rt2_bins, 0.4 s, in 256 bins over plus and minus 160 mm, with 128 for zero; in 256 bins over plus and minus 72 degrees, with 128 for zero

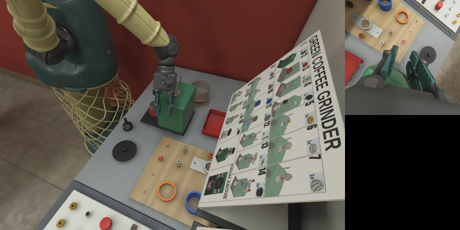R 658 -284 975, 10 -44 -89, -96 -28 3, 32. Camera 878 -715 1491, -26 61 -75, 93 37 -2

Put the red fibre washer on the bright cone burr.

0 134 82 69 152 134 137 181
